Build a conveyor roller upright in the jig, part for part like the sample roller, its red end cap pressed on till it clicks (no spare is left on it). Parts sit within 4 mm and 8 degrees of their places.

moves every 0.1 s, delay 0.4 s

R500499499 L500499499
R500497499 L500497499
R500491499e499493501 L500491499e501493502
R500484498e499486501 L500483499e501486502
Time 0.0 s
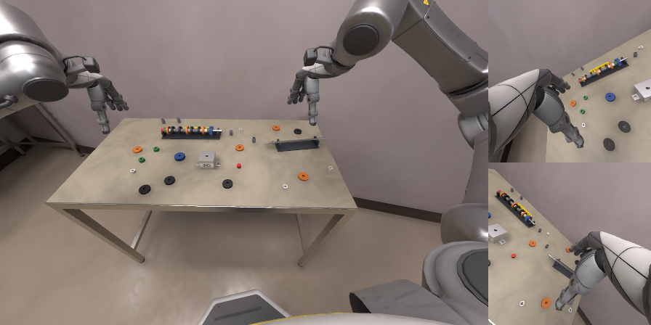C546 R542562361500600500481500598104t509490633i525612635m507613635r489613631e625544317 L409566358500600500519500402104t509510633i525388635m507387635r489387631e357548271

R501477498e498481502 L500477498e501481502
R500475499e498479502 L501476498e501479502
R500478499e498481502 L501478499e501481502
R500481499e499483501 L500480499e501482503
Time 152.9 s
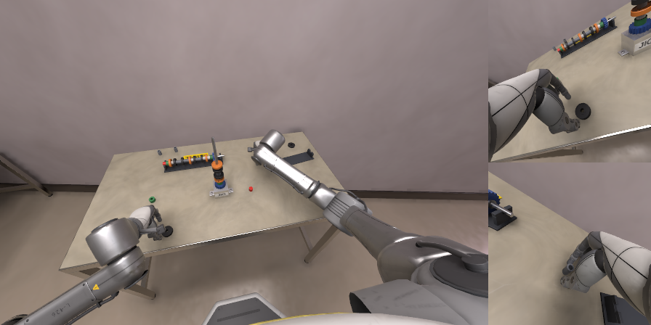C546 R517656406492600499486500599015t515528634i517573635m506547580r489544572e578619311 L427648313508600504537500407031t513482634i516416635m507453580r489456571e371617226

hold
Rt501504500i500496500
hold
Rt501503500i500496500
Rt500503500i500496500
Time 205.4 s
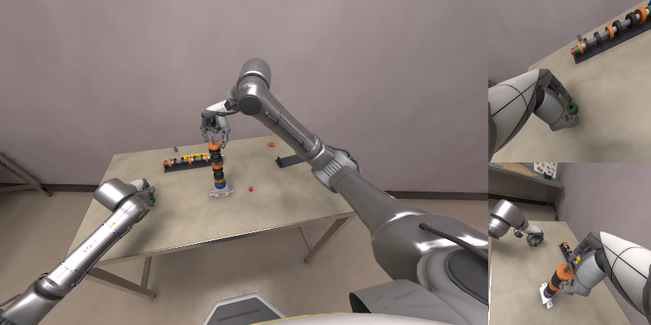C546 R477588360489598482416500555031t513518634i517583636m507547580r489544571e569595332 L404656347508600504541500409020t514475635i516424636m507453581r489457571e379622241

R523531502501511499500t501504500i500494500e517525483 Lt500494498i501508497m500500499
R523541496502514498500t501504500i500495500 Lt501487496i502515495m500500497r500500497
R522546493502515497500 Lt501484494i503519493m500500496
R521547492502515497500t501504500 Lt502483494r500500497
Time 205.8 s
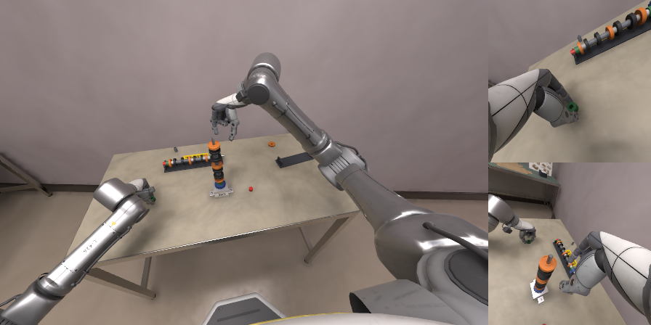C546 R485589368488598483419500558026t514521634i516580636m507547580r489544571e573593332 L404656347508600504541500409009t516467635i516430637m507453581r489457571e379622240

R521547493502515498500t500502500i500496499 Lt502482494i503518494m500500497r500500497
R522547493502515498500t500506499i500492498m500500498r500500498 L501499499t502482494m500500497r500500497
R522547492502515497500t500501500i499500500m499500500r500499500 L501494498t501482494m500500497r500500497
R521547492502515497500 L501487499t501483495m500500497r500499497
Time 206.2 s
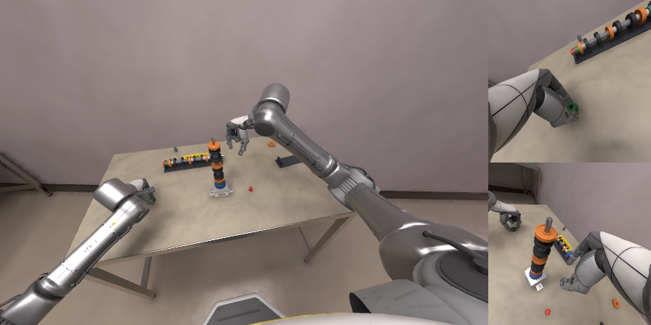C546 R493604368488598487431501572020t514525634i516575636m507547580r489544571e582605323 L404656347508600504541500409007t516466634i516432636m507453578r489457569e379622240

R521547493502515497500i500504501 L503476500500502500500t501483495m500500497r500499497
R521546493501515498500m500500501r500500501 L508466501500505500500t501483495m500500497r500499497e490486513
R517537494501512498500 L518462504500509500500t502482494m500500497e491483520
R512526496501508498500 L528463508499513500500t502482494m500500497r500499498
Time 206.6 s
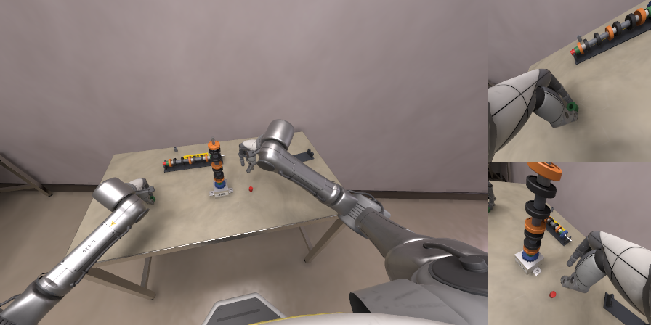C546 R504628365489599493451501587013t515529634i516571635m507547579r489543570e589618309 L404655347508600504541500409007t516466634i516432636m507453574r489457565e378622241

R507514498501504499500 L533464509499515500500t502482494m500499497
L536463510500516499500t501482494r500498499
L536463509500516499500t501483495m500499499
L535462509500516500500t501483495
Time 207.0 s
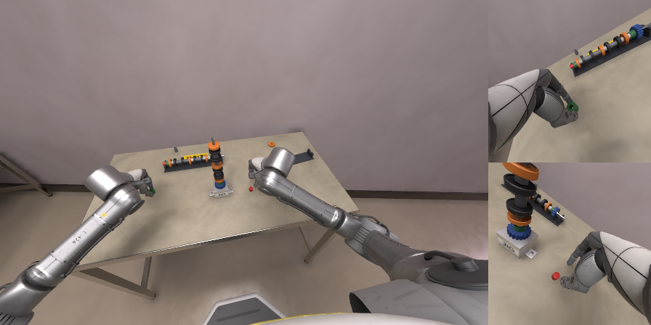C546 R512646363491600497469501595016t515528634i517573636m507547580r489543571e592628295 L410641349508600503532500405007t516466634i516432636m507453570r489455562e375617246

R500499499 L535462509500516500500t501482494
L535463509500516499500t502482494
L535463510500516499500t502482494
L535463510500516499500t501482494
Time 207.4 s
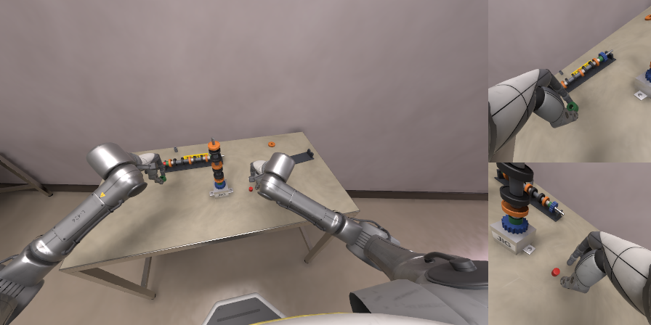C546 R513648363491600497472500596016t515528634i517573636m507547580r489543572e593629292 L425625353508600501509500400007t516466634i516432636m507452568r489453560e375611259

L535463509500516499500t501483495
L535463509500516500500t501483495
L535462509500516500500t501482494
L535463509500515499500t501482494
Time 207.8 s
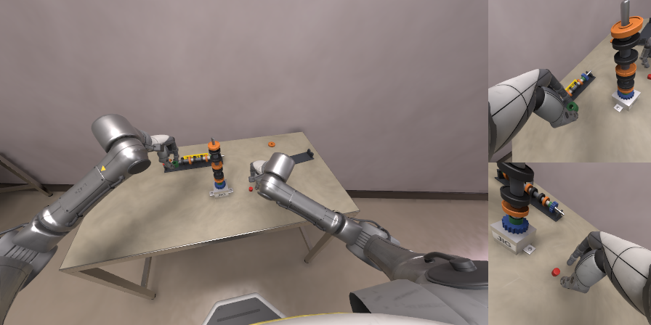C546 R513648363492600497472500596016t515528634i517573636m507547580r489543572e593629292 L440610357508600499484500401007t516466634i516432636m507452568r489453560e378603274

L534464508500514499500t501482494
L532466506500513499500t501482494
L525472501500510499500t501482494
L518480496t501483494
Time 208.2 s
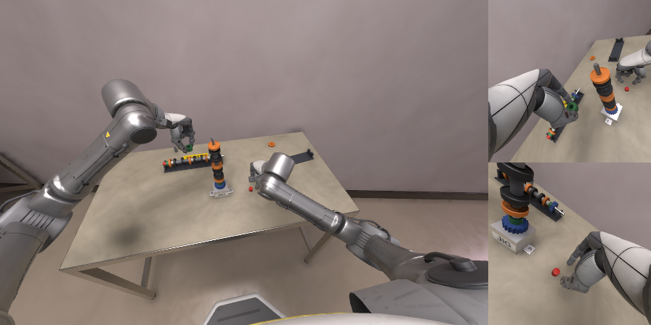C546 R513648362492600498472500596016t515528634i517573636m507547580r489543572e593629292 L455594361507600496461499408008t516466634i516432636m507452568r489453560e384592289

L511488495501501500500t501483495
L507492495t501483495
L503496496500500499500t501482495
L501498498t501482494
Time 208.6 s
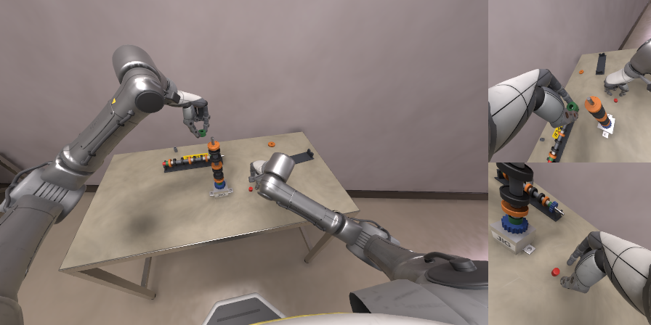C546 R513648362491600497472500596016t515528634i517573636m507547580r489543572e592629292 L468581363507600494446499416007t516466634i516432636m507452568r489453560e392582301

Lt501482494
Lt501482494
Lt501483494
Lt501483495
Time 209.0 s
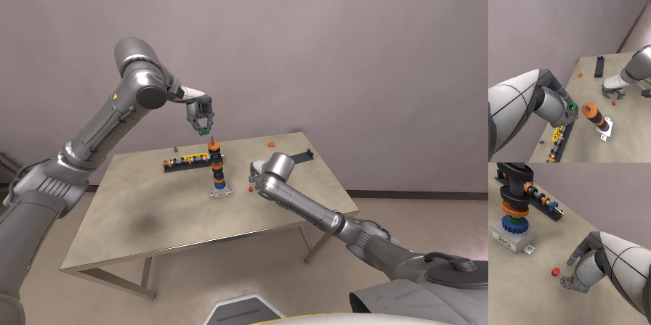C546 R513648362491600497472500596016t515528634i517573636m507547580r489543572e592629292 L470578362507600495446500416008t516466634i516432636m507452568r489453560e394580303

Lt501483495
Lt501482494
R499499499 L499499498t501482494
Lt501482494
R499499499 L499500499t501482494
L499500499t501483494
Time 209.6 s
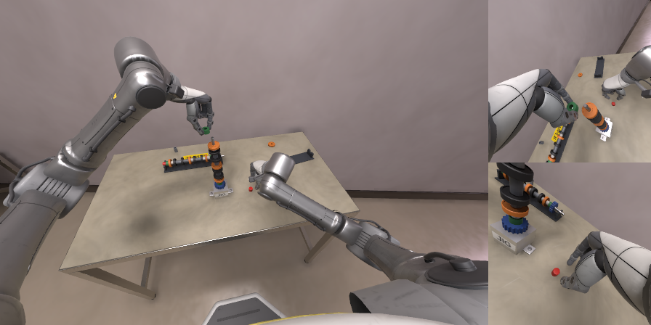C546 R513648362491600497471500596016t515528634i517573636m507547580r489543572e593629292 L471578362508600495446500416008t516466634i516432636m507452568r489453560e394580303

Lt501483494
Lt501483495
L502499498t501482495
L504499496t501482495
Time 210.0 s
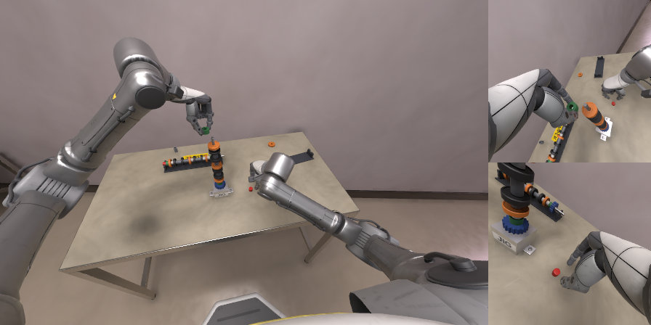C546 R512648362491600497471500596016t515528634i517573636m507547580r489543572e592629292 L470578362508600495446500416007t516466634i516432636m507452568r489453560e394580303

L507499493t501482494
L510499491t501482494
L511500491t501482494
L509500493t501483494
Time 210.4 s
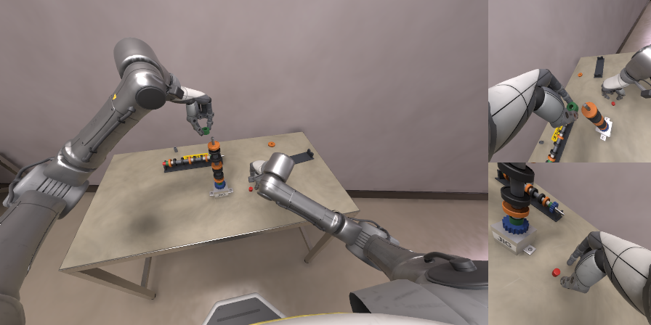C546 R512648362491600497471500596016t515528634i517573636m507547580r489543572e592629292 L470578362508600495446500416008t516466634i516432636m507452568r489453560e394580303

L505501496t501483494
L502502498t501483494
L500504498t501482494
L499507498t501482495
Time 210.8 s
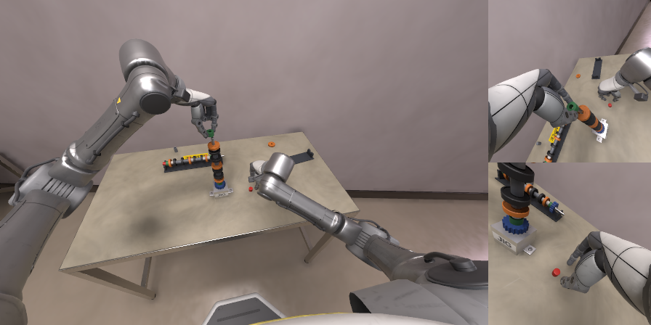C546 R512648362491600497472500596016t515528634i517573636m507547580r489543572e592629292 L475579359508600495446500416007t516466634i516432636m507452568r489453560e395580304

L499509499499500499500t501483495
L499511499498500497500t501483495
L499511499498500496500t501491498i502509498
L499510499498500496500t500500499i500500501
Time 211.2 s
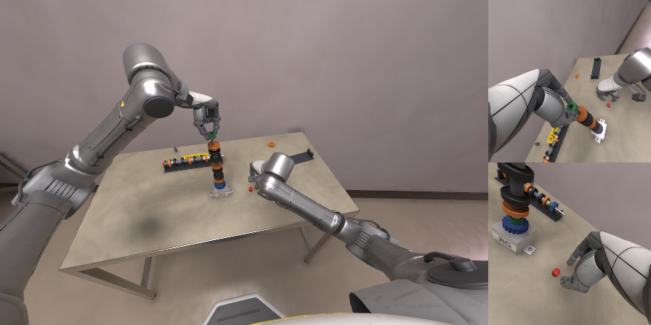C546 R512648362491600497472500596016t515528634i517573636m507547580r489543572e592629292 L476580358508600495446500416007t516466634i516432636m507452568r489453560e396581304

L500506499t500501500i500499500
L500502499
Lt500501500i500500499
Li500499500
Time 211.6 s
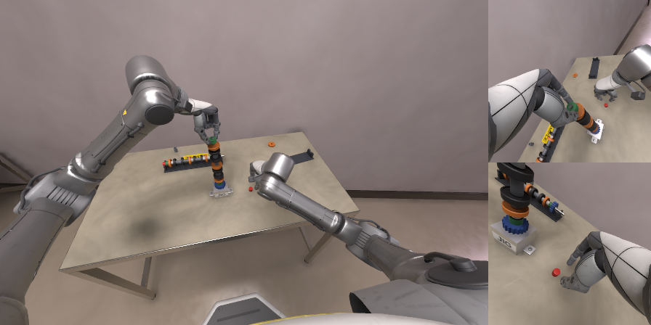C546 R512648362491600497471500596016t515528634i517573636m507547580r489543572e592629292 L476585358512599492446500416008t516466634i517432636m507452568r489453560e395585301

Lt499504500i499495500m500500501
Lt499506500i500494500m500500502r500502505
Lt499505500i500496499m500502508r500503507
Lm499501509r500503507
